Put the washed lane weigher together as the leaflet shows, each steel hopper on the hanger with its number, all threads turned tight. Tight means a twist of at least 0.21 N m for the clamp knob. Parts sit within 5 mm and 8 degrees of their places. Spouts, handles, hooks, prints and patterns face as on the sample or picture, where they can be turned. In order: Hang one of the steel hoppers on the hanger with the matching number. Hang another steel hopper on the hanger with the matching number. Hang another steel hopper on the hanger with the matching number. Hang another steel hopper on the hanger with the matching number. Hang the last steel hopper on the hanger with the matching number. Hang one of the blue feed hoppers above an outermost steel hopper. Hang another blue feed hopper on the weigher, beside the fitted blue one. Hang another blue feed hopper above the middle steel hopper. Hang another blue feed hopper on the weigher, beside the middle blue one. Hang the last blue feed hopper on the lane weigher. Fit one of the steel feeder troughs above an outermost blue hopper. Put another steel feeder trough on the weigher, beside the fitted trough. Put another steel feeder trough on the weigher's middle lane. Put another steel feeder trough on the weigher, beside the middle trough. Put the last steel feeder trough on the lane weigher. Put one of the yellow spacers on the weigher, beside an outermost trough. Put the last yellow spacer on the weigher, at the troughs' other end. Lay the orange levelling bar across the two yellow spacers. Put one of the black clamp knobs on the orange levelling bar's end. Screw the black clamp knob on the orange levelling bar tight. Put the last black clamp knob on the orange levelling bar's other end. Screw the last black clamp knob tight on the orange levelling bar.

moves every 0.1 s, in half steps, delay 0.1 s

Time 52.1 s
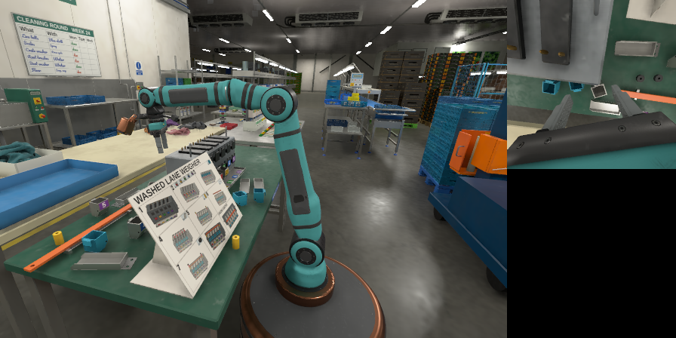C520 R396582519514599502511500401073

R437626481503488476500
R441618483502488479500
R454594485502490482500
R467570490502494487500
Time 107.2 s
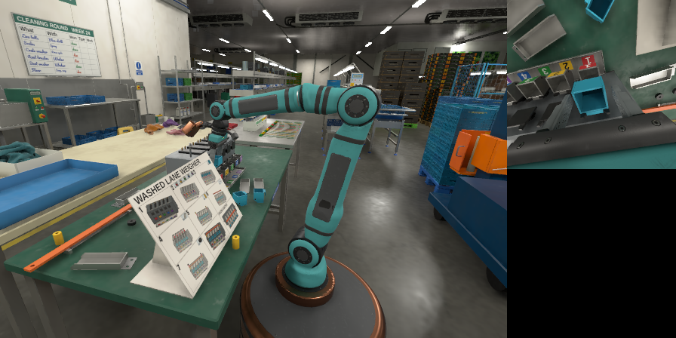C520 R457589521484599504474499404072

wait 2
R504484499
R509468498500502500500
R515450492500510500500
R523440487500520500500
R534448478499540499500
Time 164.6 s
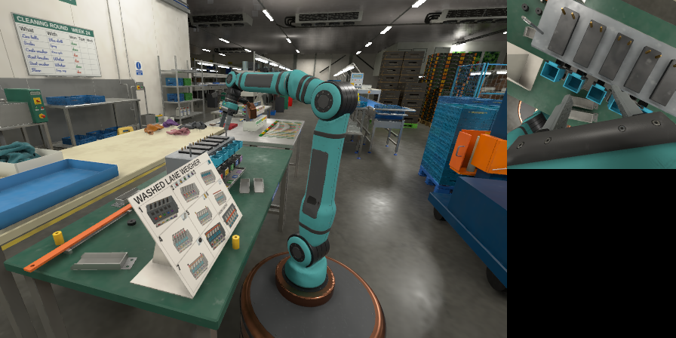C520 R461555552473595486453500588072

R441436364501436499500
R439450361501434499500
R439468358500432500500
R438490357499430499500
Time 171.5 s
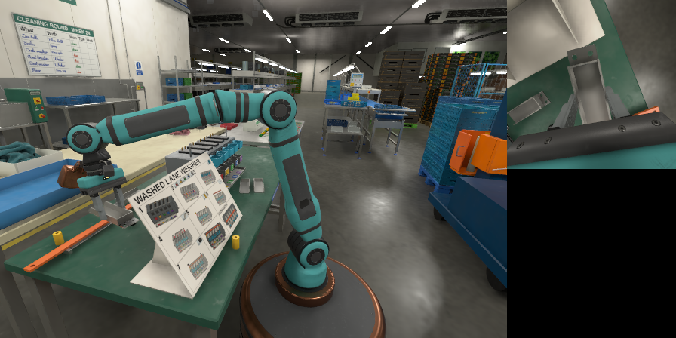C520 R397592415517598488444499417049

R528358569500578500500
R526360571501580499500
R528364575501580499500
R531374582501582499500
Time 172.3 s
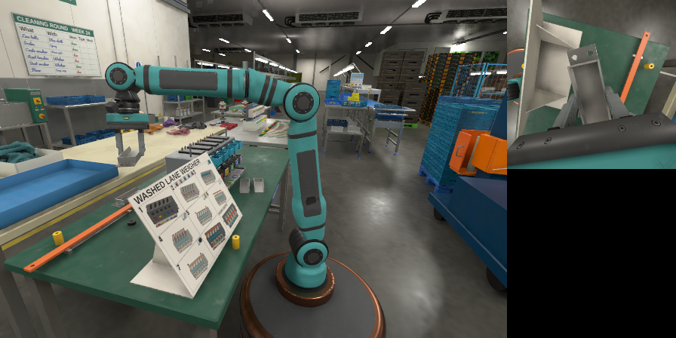C520 R406555442502598479401500490049

R550464636500584500500
R553480644501582499500
R554490646503580500500
R554494648503580500500
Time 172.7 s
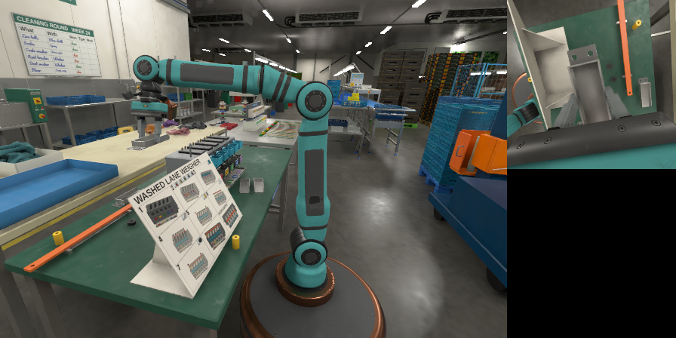C520 R413551463493598480406500533049

R555498650503578500500
R556498651501580499500
R555498653501578499500
R555498650501580499500
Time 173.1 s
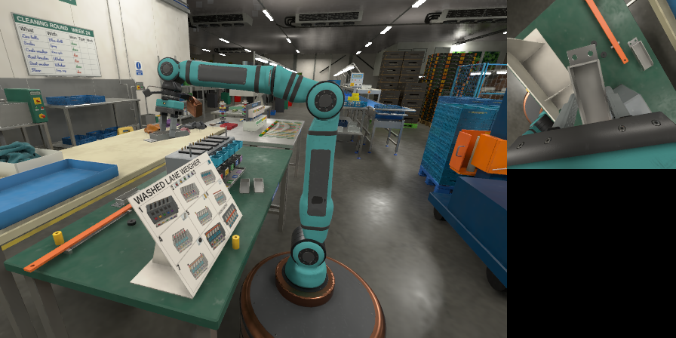C520 R421551486485598485428500569049

R554500651503580500500
R555504650503580500500
R554512646503582500500
R549526634501584499500
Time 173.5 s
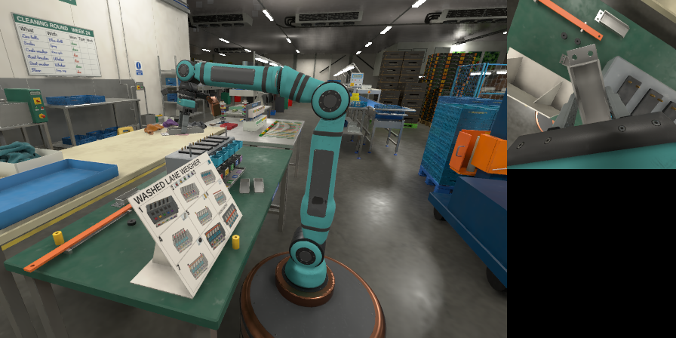C520 R428552509480598492463500593049

R545544618501584499500
R535568592501582499500
R528586566503578500500
R517586539503562500500
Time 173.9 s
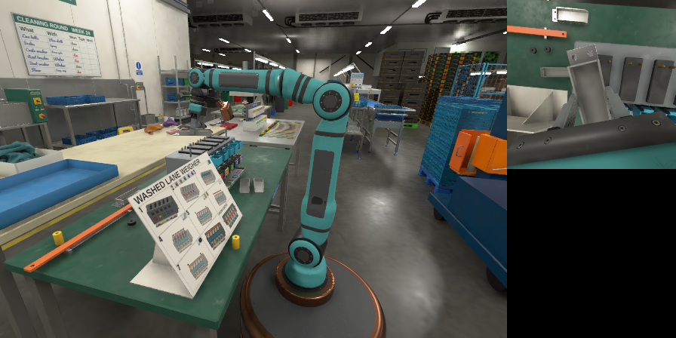C520 R434560525479598501506500600049

R510570520500546500500
R505544506500526500500
hold
hold
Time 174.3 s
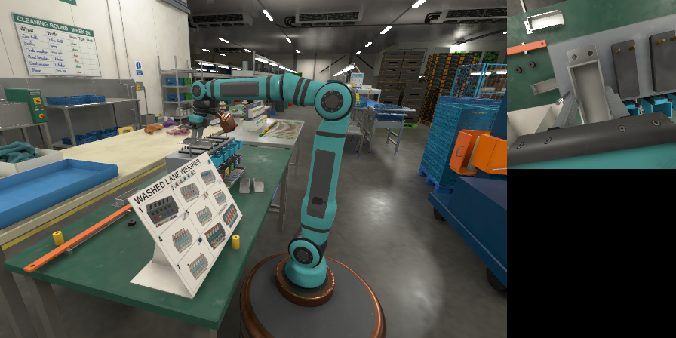C520 R435570528480598506525499597049

hold
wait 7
R504500499
R506504497
R506512497
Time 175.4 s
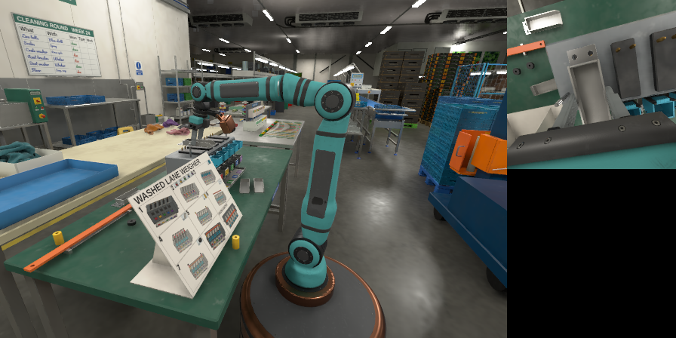C520 R435570528480598506526499597049

R504518499
R504522499
R504522499
R503520497
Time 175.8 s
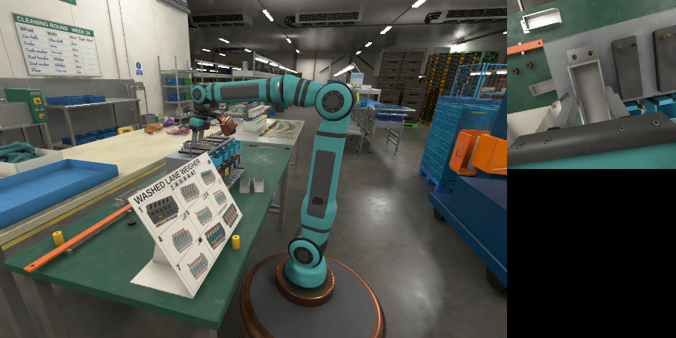C520 R435573528480598506526499597049

R501518499
R501514499
R501512499
hold
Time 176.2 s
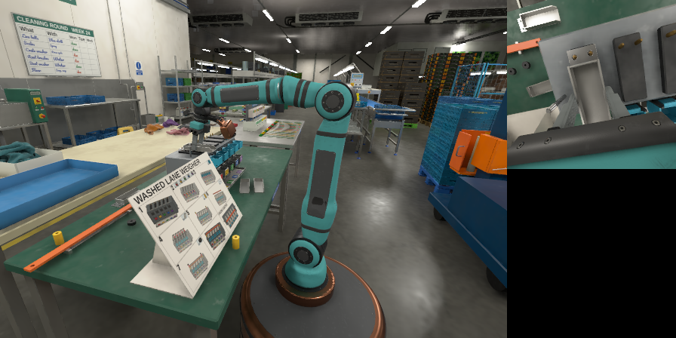C520 R435576527480598506526499597049

hold
hold
hold
R501498499500500500523
hold
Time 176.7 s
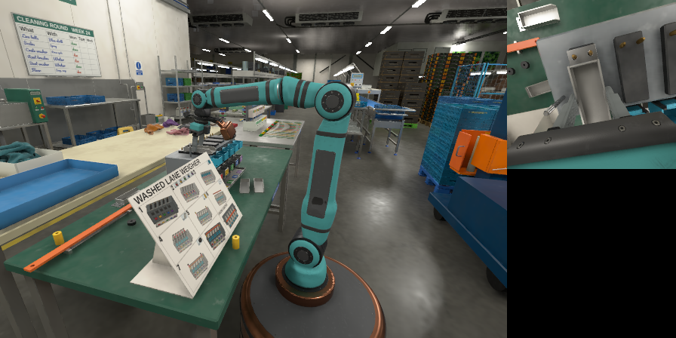C520 R435577527480598506526499597049

hold
hold
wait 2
R506482497
R510464496
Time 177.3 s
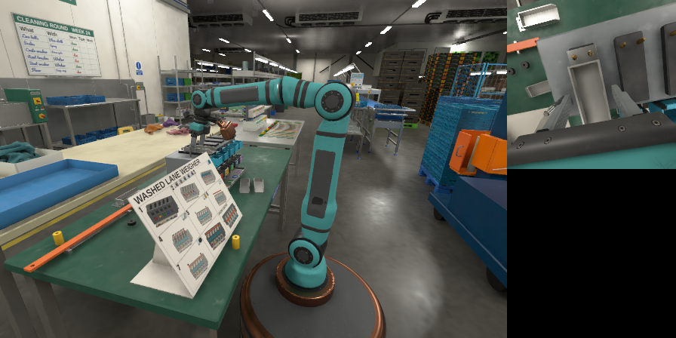C520 R435577527480598506526499597072

R514436495500488500500
R515418492500474500500
R510414491500452497500
R505422487500434497500
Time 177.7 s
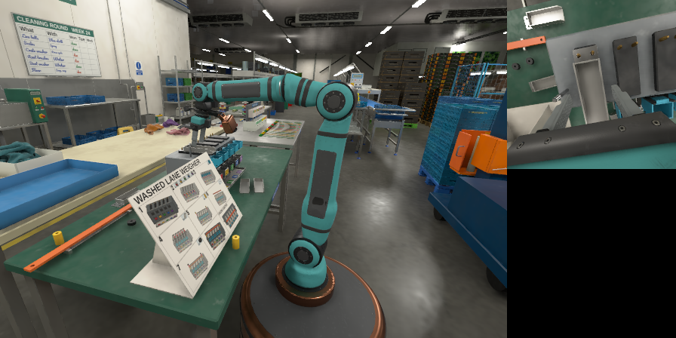C520 R437567527480598504516499599072

R495438477500422497500
R489454467500416497500
R484468455500414497500
R481476447502414496500
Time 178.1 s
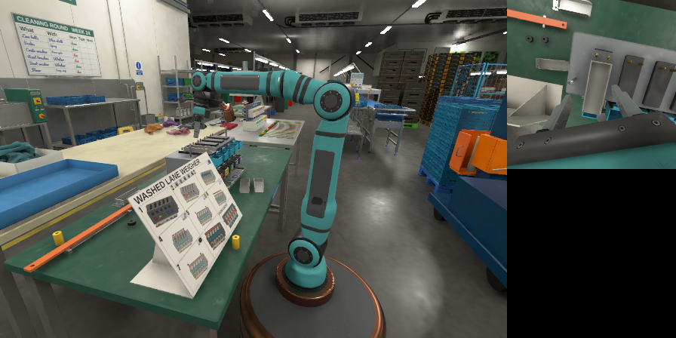C520 R436559523482598496474499597072

R477482442502414496500
R475486439501414499500
R473492438501416499500
R475494439501418499500
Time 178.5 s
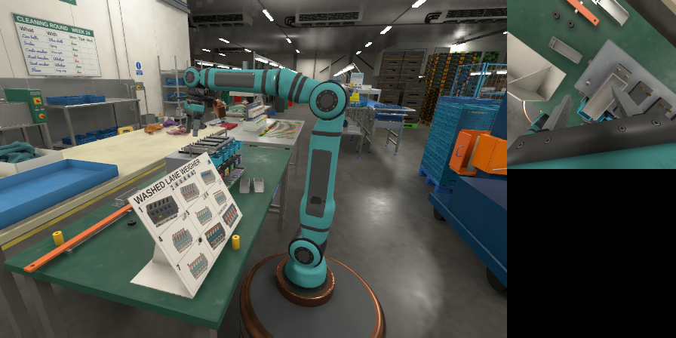C520 R432557514487599490434499575072

R480496445501430499500
R484496455501440499500
R484498458501444499500
R482500457501440499500
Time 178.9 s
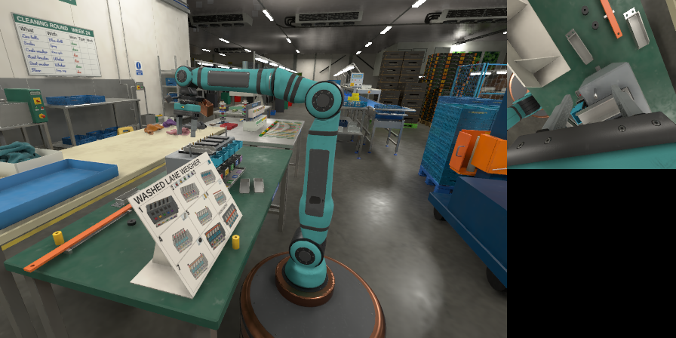C520 R428557506493599487410500544072

R478504449503430500500
R479508447503422500500
R479514447503418500500
R480518448503416500500
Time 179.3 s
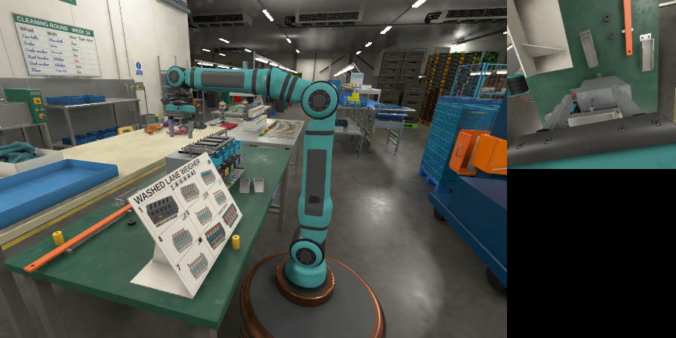C520 R425558499498599487401500510072

R480524451503414500500
R480526454504414502460
R482530457504414502460
R483534461504414502460
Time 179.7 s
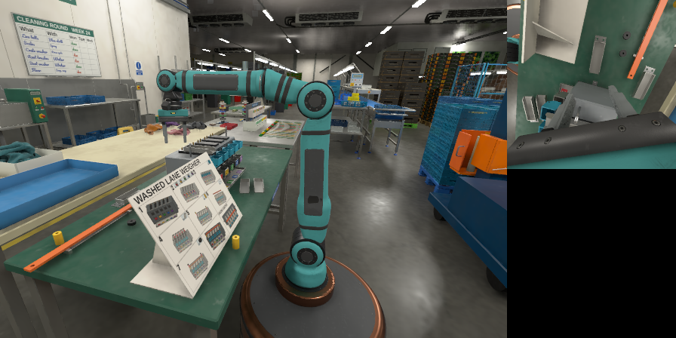C520 R421563492504599490408500460032

R486540464503414503500
R487546468503414503500
R489550470503414503500
R489554473503414503500
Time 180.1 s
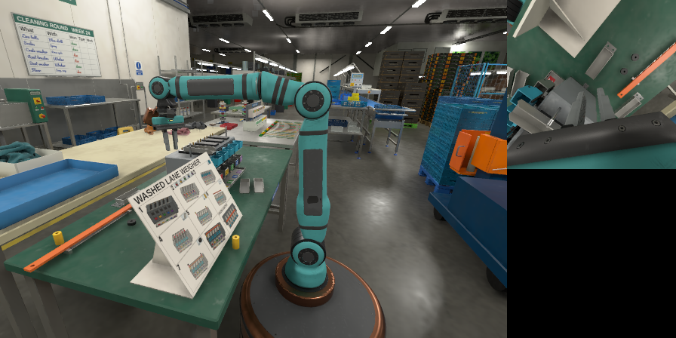C520 R419569487507600494431500428022

R488558475501414504500
R491562478501414504500
R491564481500414503500
R494566481501414504500
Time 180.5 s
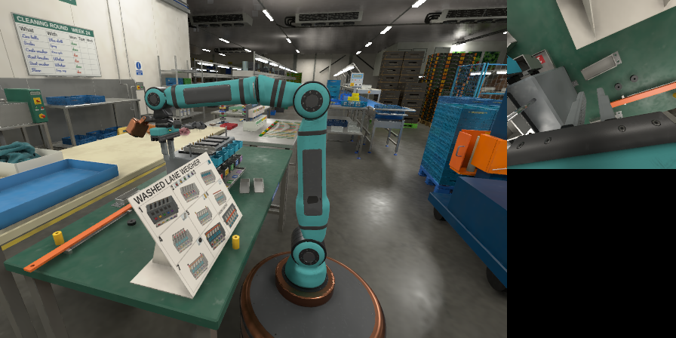C520 R417579484507600498470500404022

R491566481501414504500
R492566483500414506500
R491566481498414504500
R491568481498414504500
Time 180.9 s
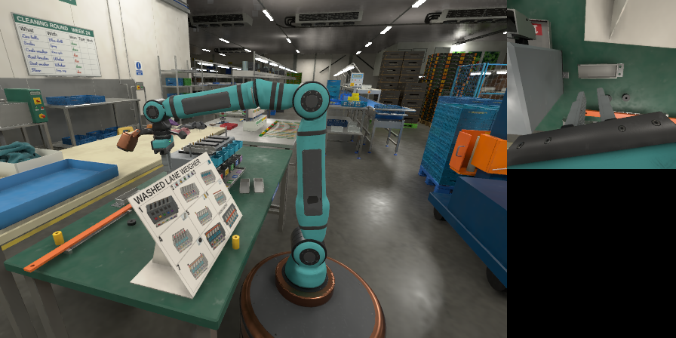C520 R416589481505600501516500401022

R491568481498414504500
R491568481498414504500
R492568483498414504500
R491568481497414503500
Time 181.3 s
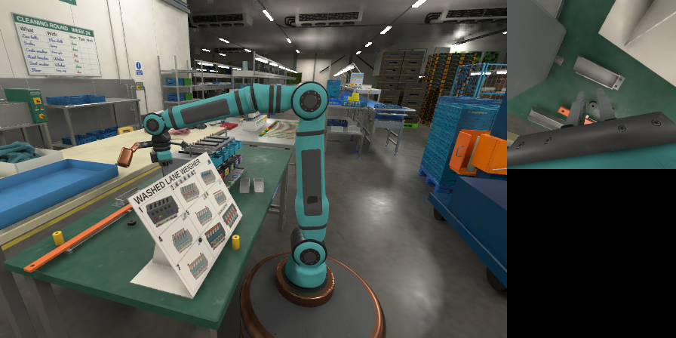C520 R414600479503600502558500418022

R492568480497414503500
R492566480497414503500
R492566480497416503500
R492560483497420503500
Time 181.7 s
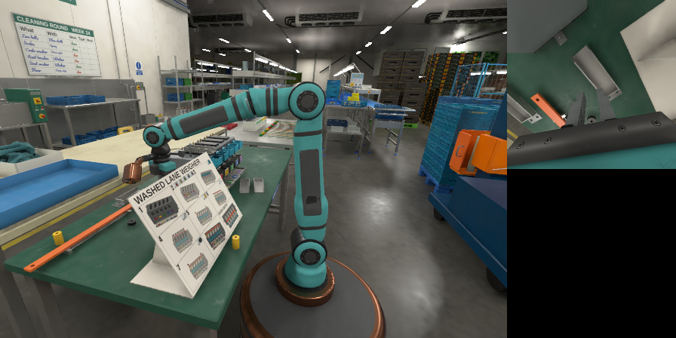C520 R412610476501600501588500452022

R495550486497436500500
R496536490499452501500
R499520493500472500500
hold
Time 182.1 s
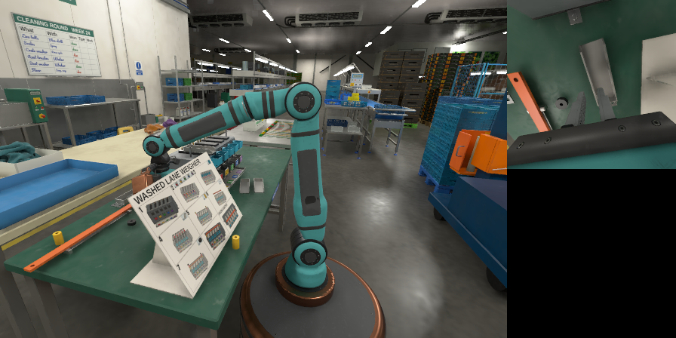C520 R411617474500600500598500481022

hold
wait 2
R503508497
R503522497
R503546497
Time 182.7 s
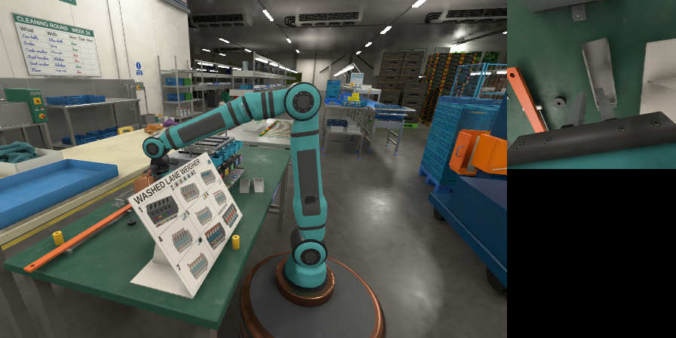C520 R411618474500600500598500483022

R503562497
R503562497
R503552497
R503532497
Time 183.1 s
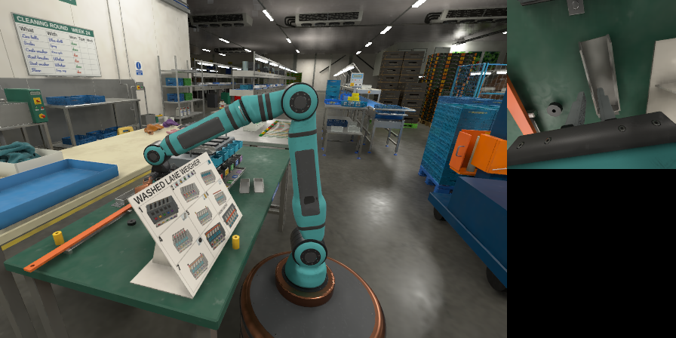C520 R412627474500600500598500483022

hold
hold
R503498500499500501478
hold
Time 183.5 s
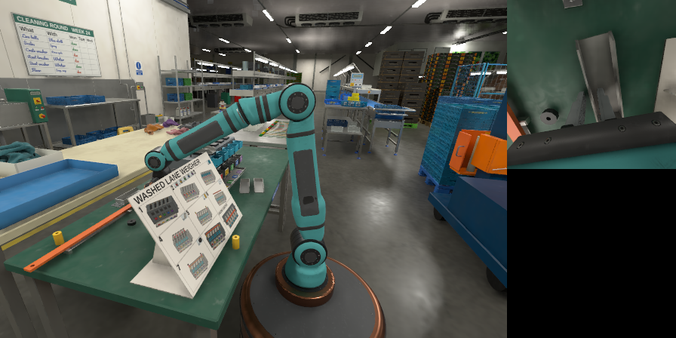C520 R412631473500600500598500483022

hold
R501498499500500500500
hold
hold
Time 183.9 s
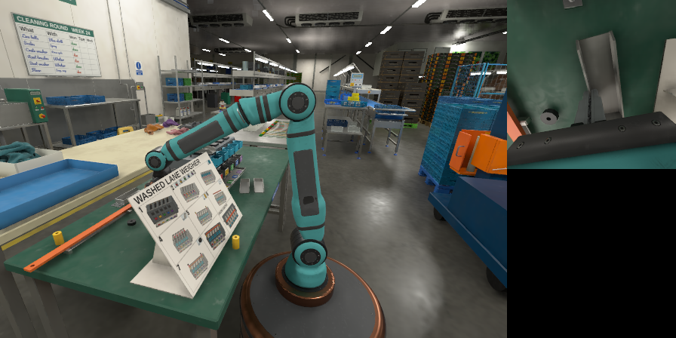C520 R412631474500600500598500483002

hold
R501482499
R501464499
R503428503500508500500
R507398507500518500500
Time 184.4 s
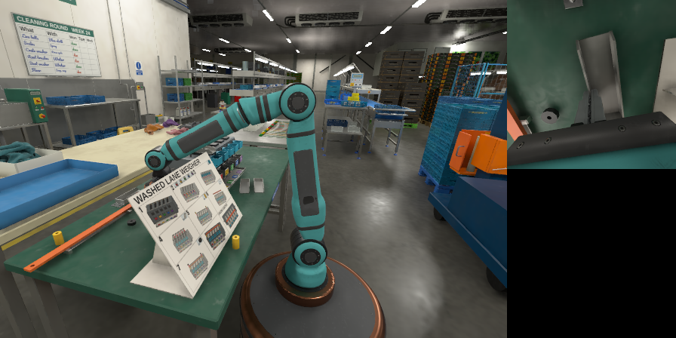C520 R412628474500600500598500483002

R508370512500532500500
R509354516500540500500
R509346519500546500500
R510344520500548500500
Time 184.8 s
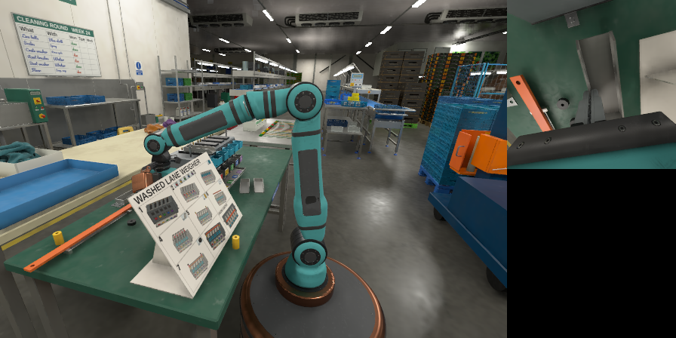C520 R412610475500600500595500467002

R512344522500550500500
R512344522501550499500
R514346525501550499500
R515348532501552499500
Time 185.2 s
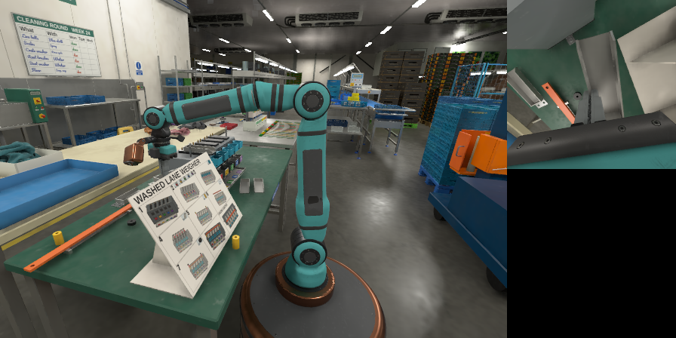C520 R414584479500600500581500441002

R522356548500556500500
R529368568500560500500
R539394591500560500500
R548418613501560499500
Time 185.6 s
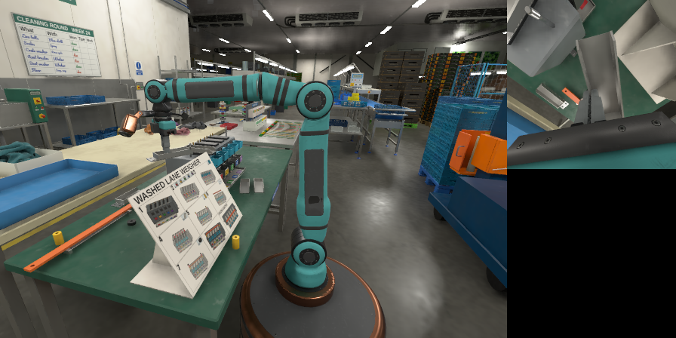C520 R416565487500600499563499422002

R553448627503558500500
R557470637503554500500
R560486640503552500500
R560494643501550499500
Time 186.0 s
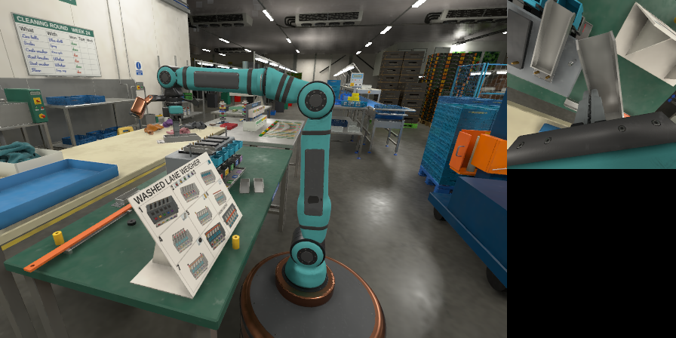C520 R424557506500600499536499407002

R560500643501550499500
R560506643501550499500
R558518642501552499500
R557530637503552500500
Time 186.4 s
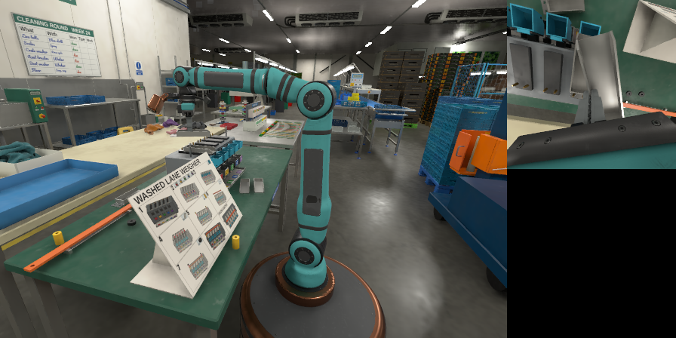C520 R432557528501600499510499401002

R553550627503552500500
R548564613503548500500
R537564585501538499500
R526554558500528500500
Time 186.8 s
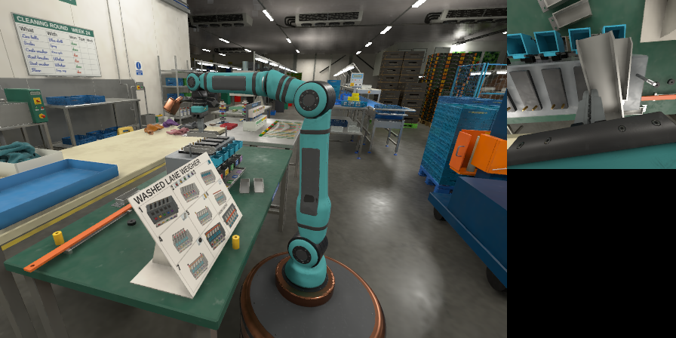C520 R440564547500600500483500401002

R515534532
hold
hold
R503500500
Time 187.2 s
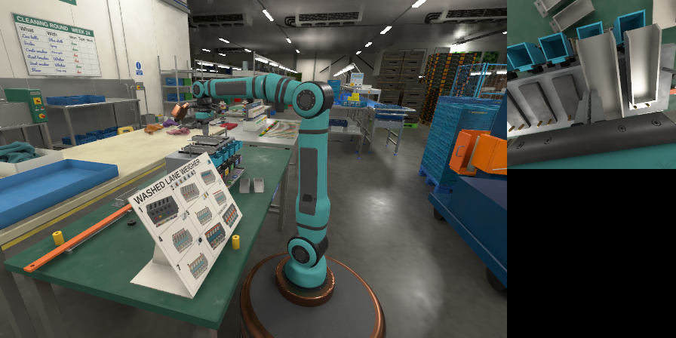C520 R442570553500600499474499403002

hold
hold
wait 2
R500502497
R500506497
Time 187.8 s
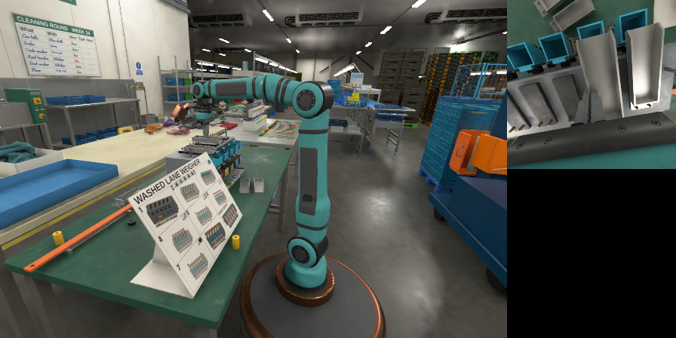C520 R442570553500600499474500403002

R500514497
R501518499
R501520499
R501520499
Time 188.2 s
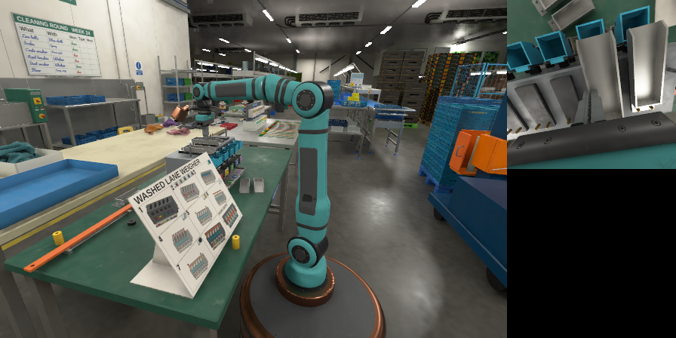C520 R442573553500600499474500403002

R501520499
R501518499
R501516499
R501510499
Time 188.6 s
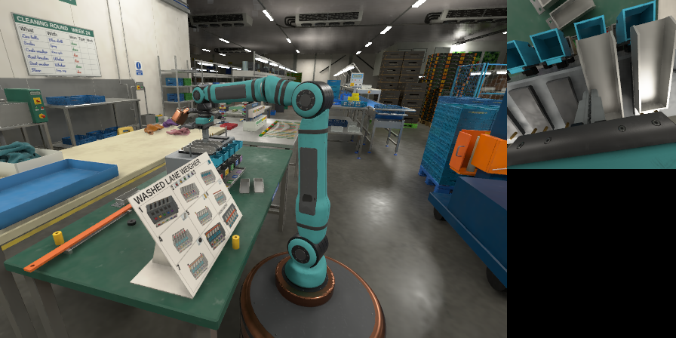C520 R442577553500600499474500403002

R503506497
hold
hold
hold
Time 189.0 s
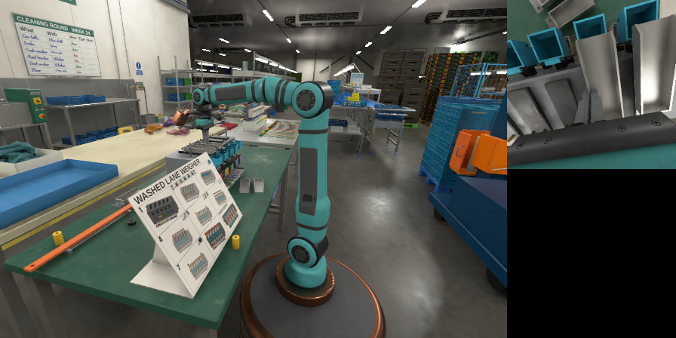C520 R442578552500600500474500403002

R501498499500500500520
hold
hold
hold
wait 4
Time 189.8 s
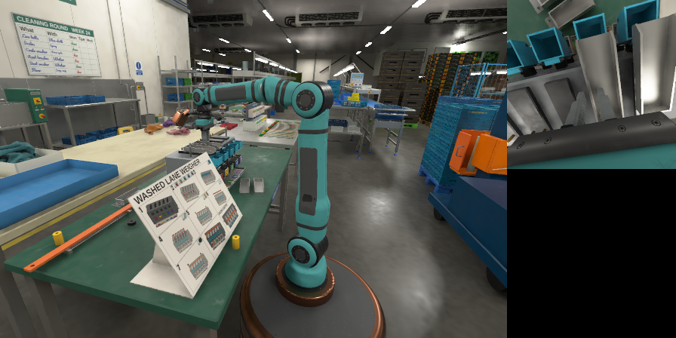C520 R442578552500600499474500403022

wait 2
R503484500
R501470499
R495448494500496500500
R482436486500492500500
R452442471500480500500
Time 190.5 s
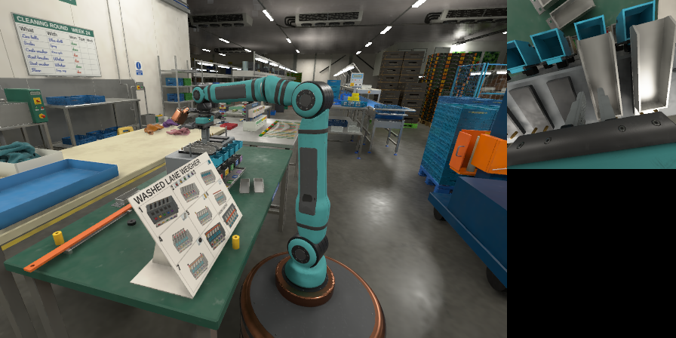C520 R441572552500600499475500403022

R423456457500468500500
R397472440500456500500
R382480432500450500500
R375484427500446500500
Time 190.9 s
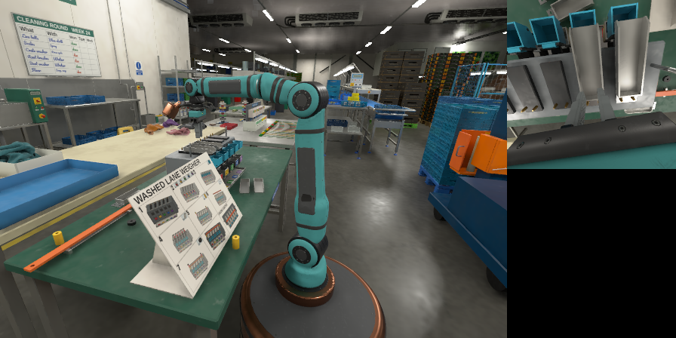C520 R430567546501600500491500400022

R370490426500444500500
R370502426499442501500
R372518427499440501540
R379538429499438501540
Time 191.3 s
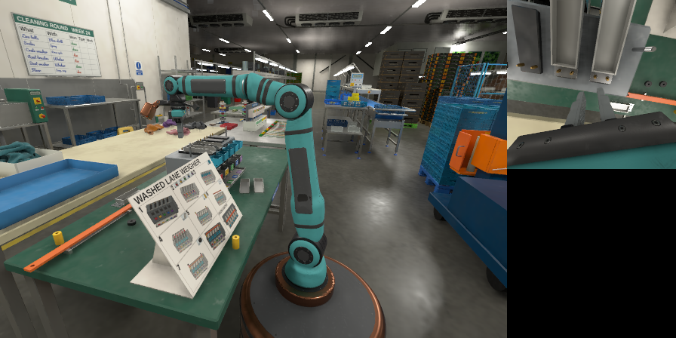C520 R410566535501600500520500402022

R384558432499438501540
R393578438499440501540
R399592443499442501537
R408602446499444501500
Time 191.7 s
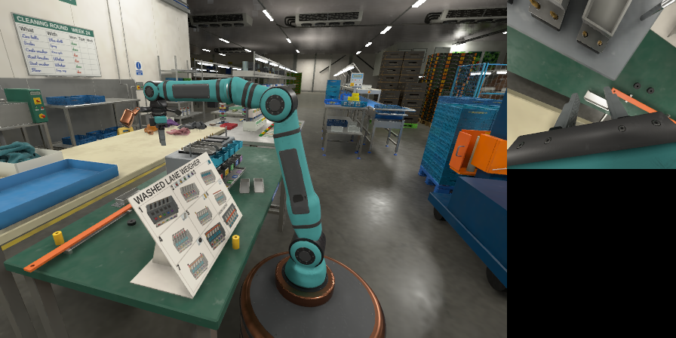C520 R392575525501600500551500414062

R412608448499444501500
R415610451500444503500
R416610452501444501500
R416612452501446501500
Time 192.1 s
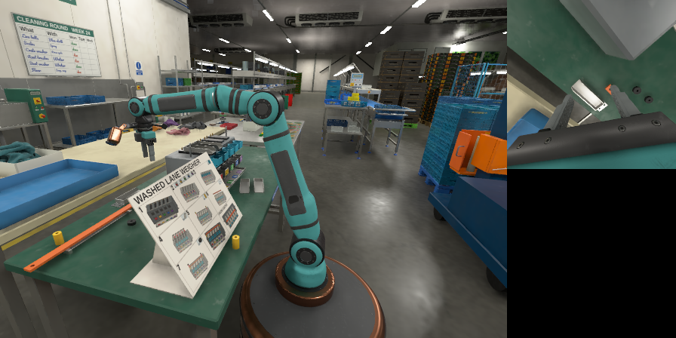C520 R378592517501600500574499433072

R417610451500446500500
R419608452499448501500
R424600455499450501500
R439580463499460501500
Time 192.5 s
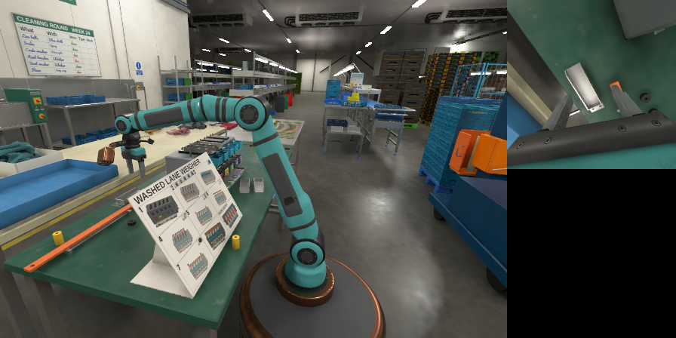C520 R365609510501600500590500456072

R456558472500470500500
R475532485
R489514491
hold
